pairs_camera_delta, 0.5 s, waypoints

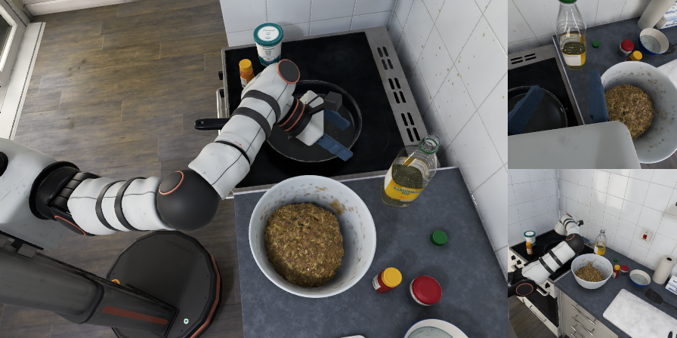R 186 -34 708, 81 50 29, -15 67 -73, 96. Camera 860, -9 -46 -88

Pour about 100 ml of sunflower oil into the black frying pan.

position x=+41 y=+11 z=-1 rotation rx=+16.4 ry=+15.6 rz=+4.2
